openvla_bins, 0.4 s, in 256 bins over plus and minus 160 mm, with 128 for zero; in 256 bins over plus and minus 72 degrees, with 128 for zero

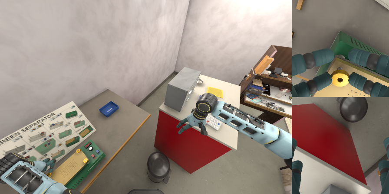R 257 187 563, 0 73 68, -100 0 0, 112, tips 19 -66 131, 19 66 131, -19 66 131, -19 -66 131. L -539 426 529, -1 73 68, 16 -67 72, 15, tips 19 16 108, 19 -15 107, -19 -18 109, -19 18 109. Base. Head 0 43. Camera 776, 0 -73 -68

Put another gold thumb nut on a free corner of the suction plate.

128 128 128 128 128 128 255 128 128 128 128 128 128 128 128 128 128 128 128 129 129 129 128 128 128 35 128 128 128 128 128 128 128 128 128 128 128 128 128 128 128 128 128
